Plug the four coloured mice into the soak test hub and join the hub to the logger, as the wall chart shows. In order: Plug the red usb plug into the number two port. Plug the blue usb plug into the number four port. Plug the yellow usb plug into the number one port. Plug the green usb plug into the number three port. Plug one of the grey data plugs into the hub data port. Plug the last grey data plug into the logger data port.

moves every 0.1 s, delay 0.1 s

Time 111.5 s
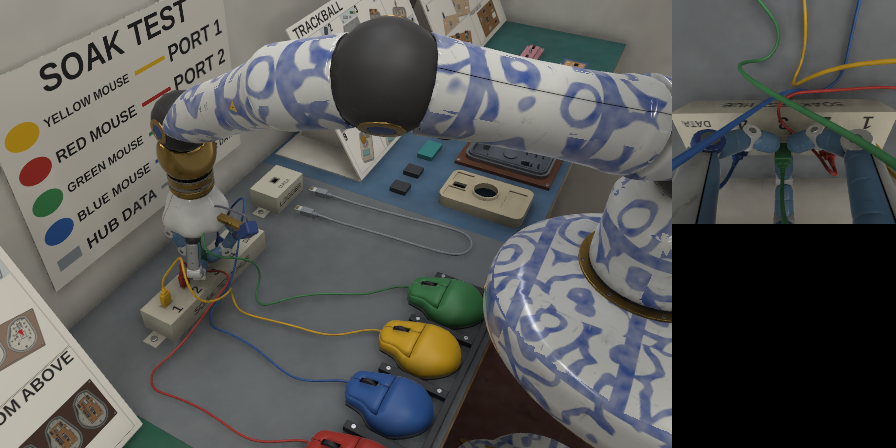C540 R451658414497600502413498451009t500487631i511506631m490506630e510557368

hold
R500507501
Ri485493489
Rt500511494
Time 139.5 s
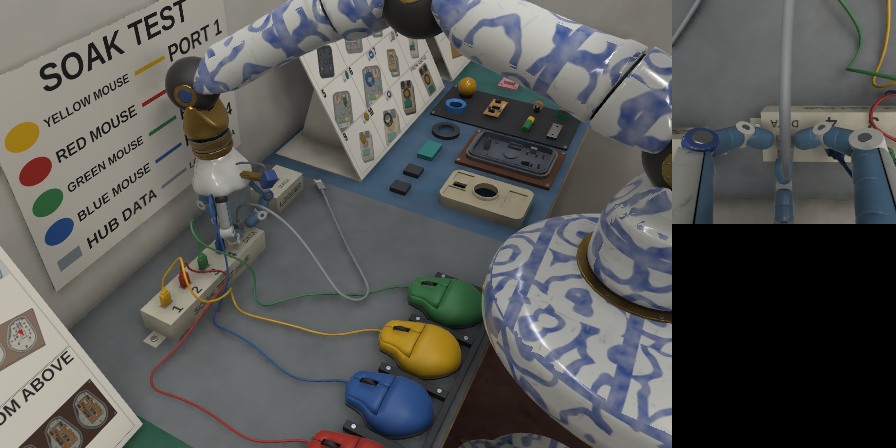C540 R460657434513599493414507450024t500480632i517510632m483510633e525560426

R502495498504500506500t500501500i499500500
R502496499504500505500t500501500
R502498500502500503500
hold
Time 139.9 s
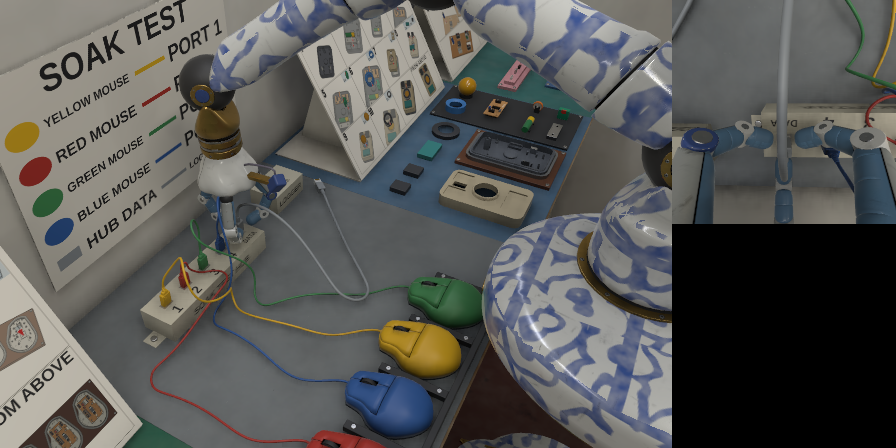C540 R461656433504600498413503450025t500480632i518510633m483510633e528552427

hold
hold
R499499499t500505500i496498500m505497499
hold
R499499499i496497500
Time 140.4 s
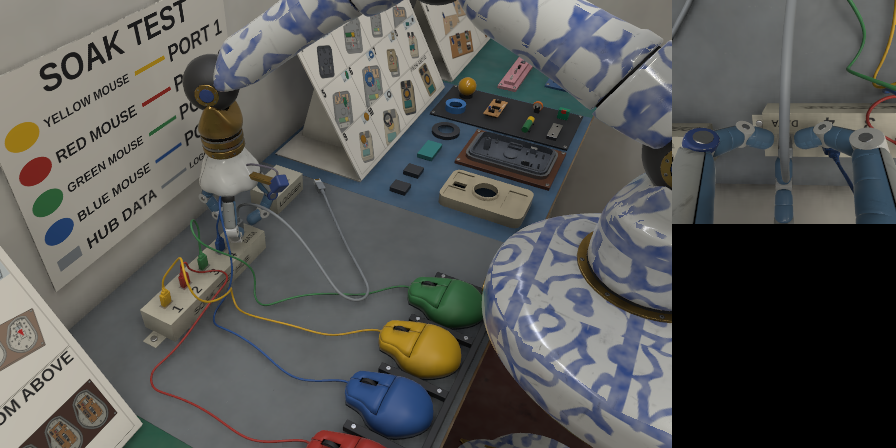C540 R461655433503600498413502450023t500481632i517510633m483509633e528551427

R500499500t500504500i496497500m504498500
Rt500504500i496497500m504498500
Rt500499500i499500500m502499501
Rt500507495i489494492m510494493
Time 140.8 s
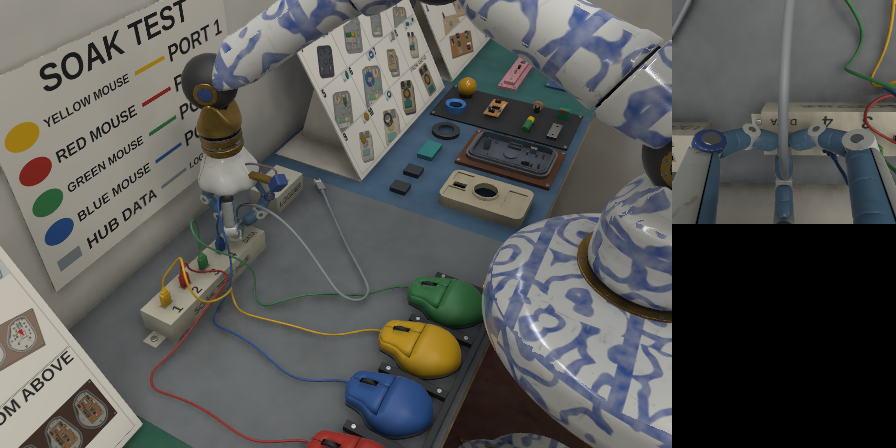C540 R461655433504600498413502450012t500486633i513507634m488507633e528551427

Rt500514489i480489483m518489484
R500501500t500514491i482490486m517490486
R500502500t500512492i484491487m516491487
R500504500t500511493i484491488
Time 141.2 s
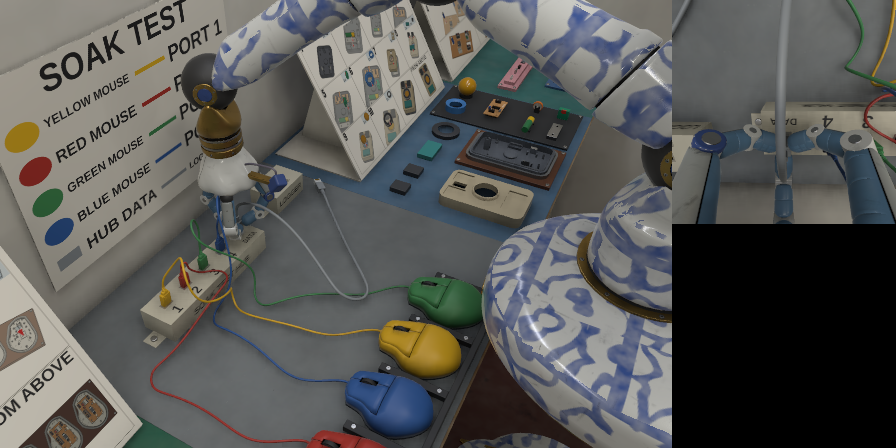C540 R461655433503600499413502450010t500487632i511507632m489506632e528551427

R500506500t500512492i483490486m517491486
R501508500t500514491i482489485m518490485
R501509500t500515490i480489483m520489483
R501511500
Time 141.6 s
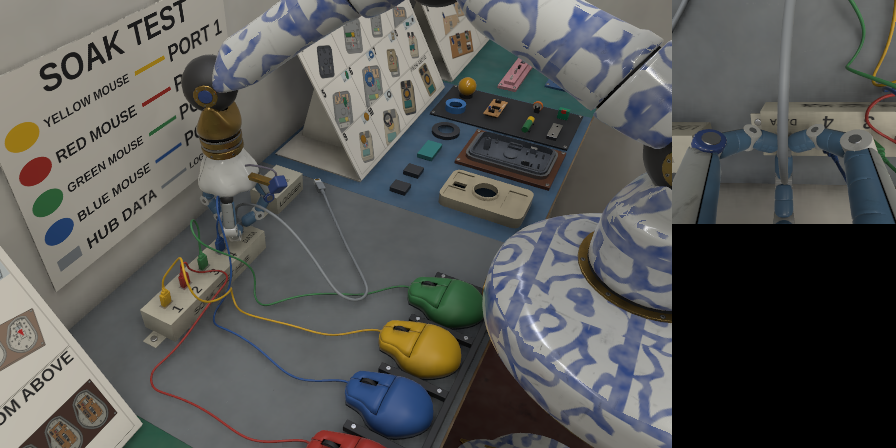C540 R461656433503600499413502450010t500487632i511507632m489506632e528551427

R500510500
R500511500
R500513499
R501514499
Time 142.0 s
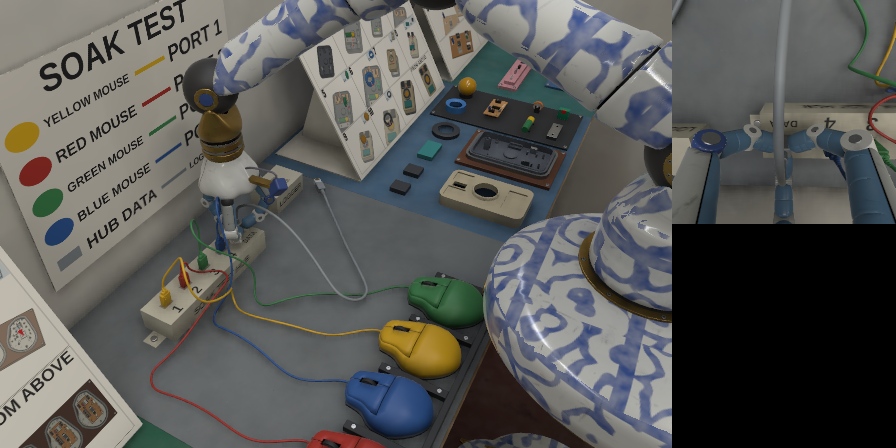C540 R460657433503600499413502450010t500487632i512506631m489506631e528552427

Rt500516489i479488482m521488482
R499501500500500500500t500518488i477487480m523487480
hold
Rt500518487i477487479m523487479
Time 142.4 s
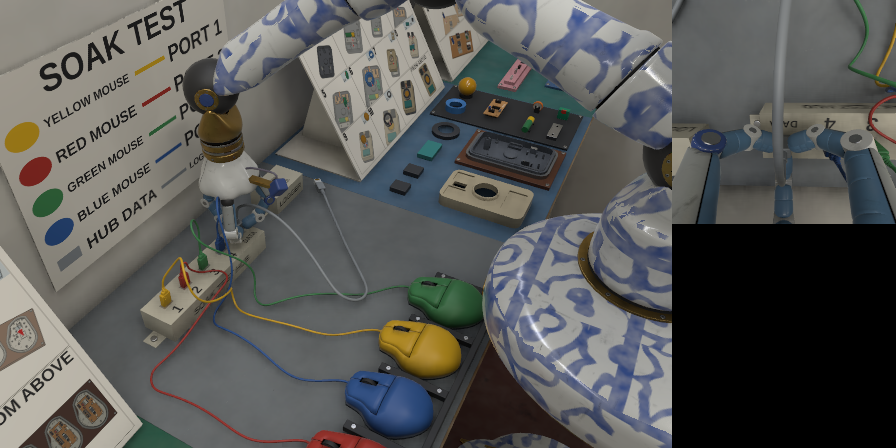C540 R460657433503600499413502450010t500487632i511506632m489506632e528552427

R500502500m523487478
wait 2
R501500499
R501498499t500516488i478488481m522488480
R500497499i479488482m521488481
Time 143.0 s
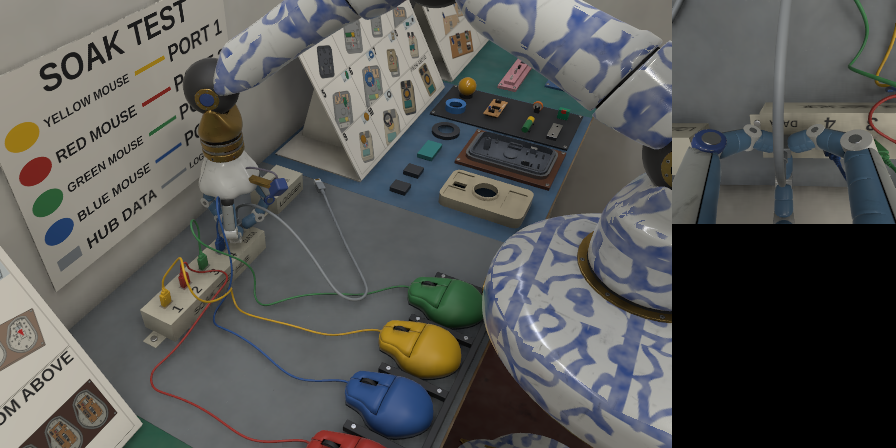C540 R460657433503600499413502450010t500487632i511507632m489506632e528551427

R500496499t500515489i480488482m520488481
Rt500513491i482489485m519489484
Rt500510493i486492489m514492488
Rt500509494i487492490m514492489
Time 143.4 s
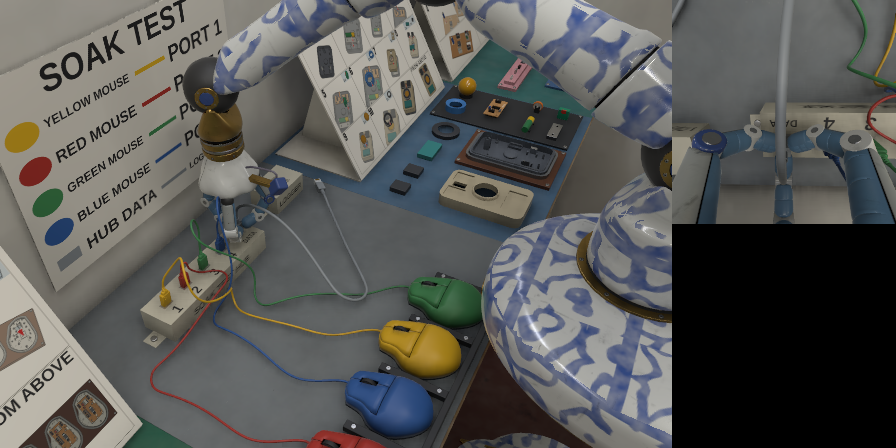C540 R461656433503600499413502450010t500487632i511507632m489506633e528551426

hold
R500497500t500507496i490494493m511494492
Rt500502499i496498498m504498498
Rt500499500i500501500m499500500
Ri501501500m499501500
Rt500499499i501501499m498501499
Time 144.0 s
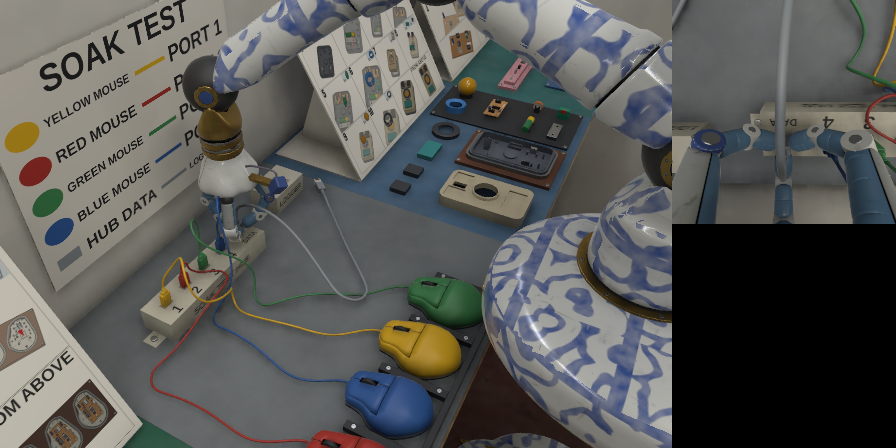C540 R460656433503600499413502450013t500485633i512507634m487507634e528551426

Rt500498499i502501499m498501499
Rt500494499i505503499m495503499
Rt500493500i506503500m495503500
Rt500496500i504502500
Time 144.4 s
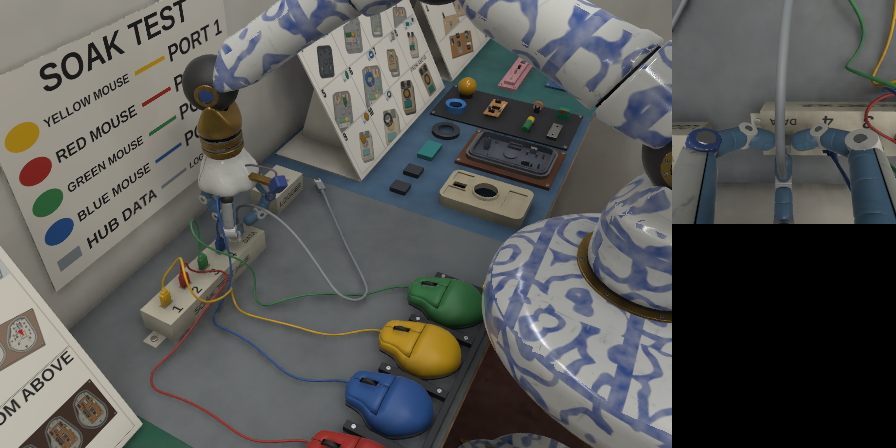C540 R460655433503600499413502450020t500481632i515509632m484508633e528551426

hold
hold
hold
R501487500t500501500m501500500
R501472500
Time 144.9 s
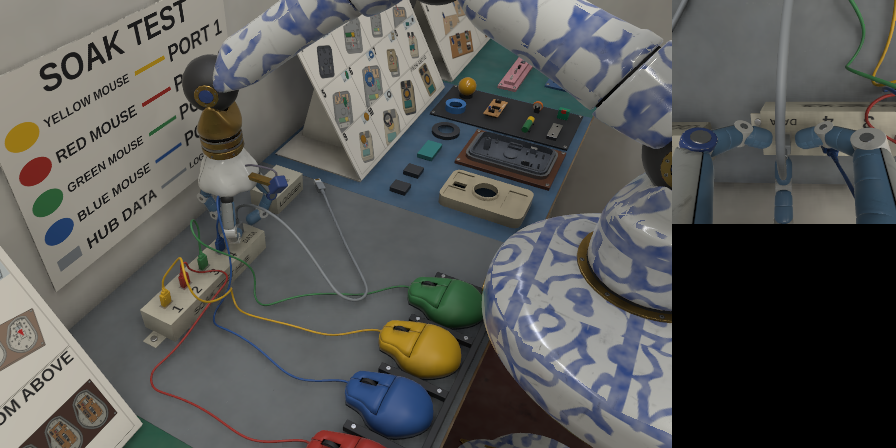C540 R461655433503600499413502450026t500479632i518511633m481510633e528551426

R503459503500502500500
R506457508501504501500
R514471517502509504500
R520489525504513507500
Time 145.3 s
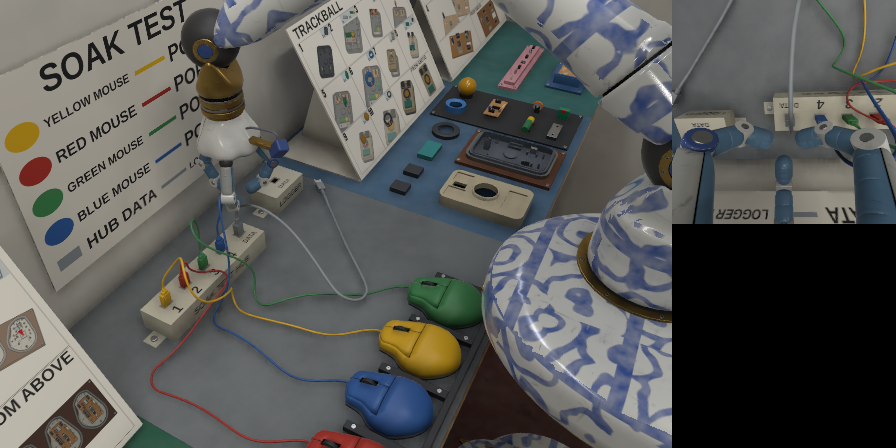C540 R463638437500600501410500456025t500480632i518511633m482510633e535538426

R523500530505515507500
R524503530506515507500
R524504530507515507500
R524503530508515507500
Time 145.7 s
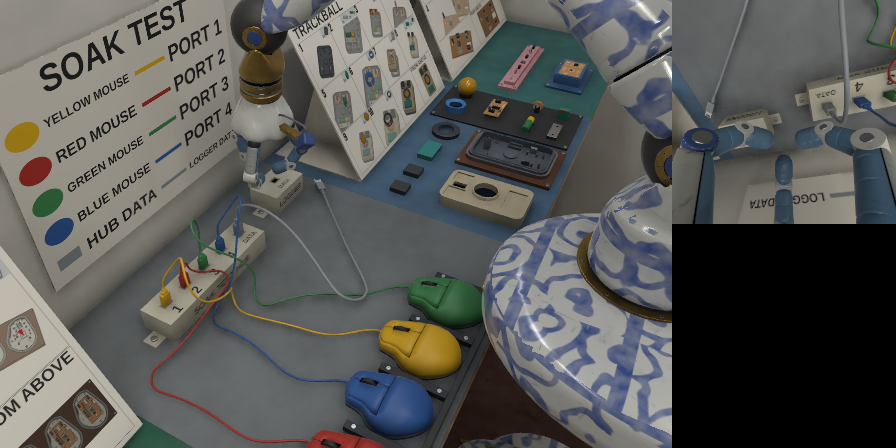C540 R472639448491599509404494474025t500480632i518511633m482510633e542532427

R524503530508516506500e511487497
R524503530508516505500
R524503530508515505500
R523504529509515505500
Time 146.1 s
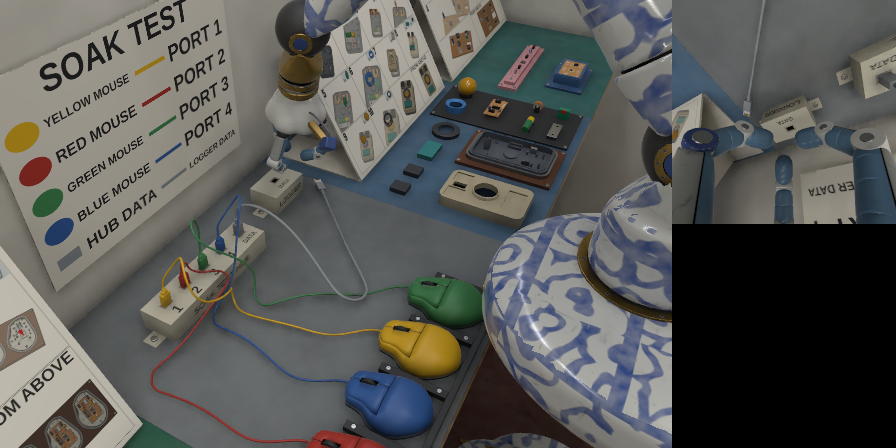C540 R482641461486597522401487496025t500480632i518511633m482510633e547526426

R523511529509515504500
R521521526508514503500
R515533519506510502500
R508539511505506501500
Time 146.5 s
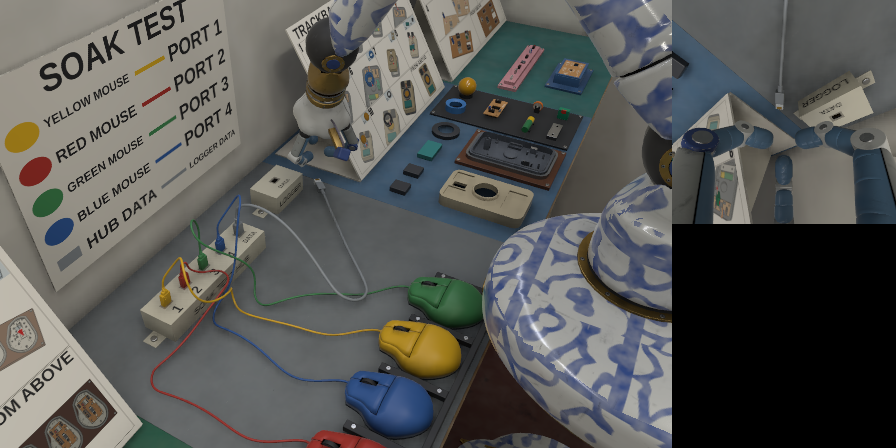C540 R491647473487593535403481515025t500480632i518511633m482510633e544526422

R503538504
R500530501
R499517500
hold
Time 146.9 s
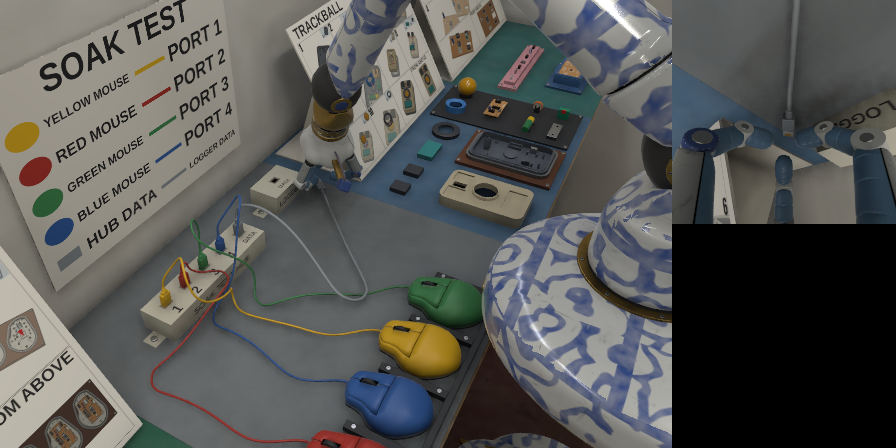C540 R493662475488592538404480518025t500480632i518511633m482510633e533535420

hold
hold
R500501500
R499502500
R498504500500499501500
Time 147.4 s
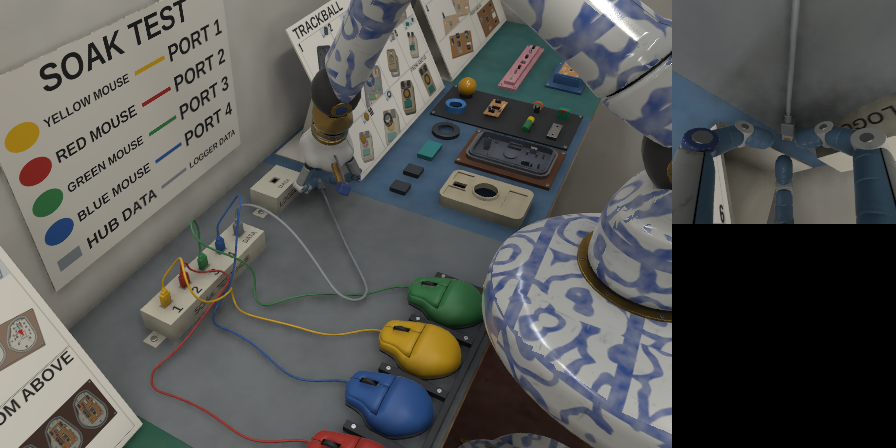C540 R492662475488591539404480518025t500480632i518511633m482510633e531536419

R498505500
R498505500
R498505500
R499505500
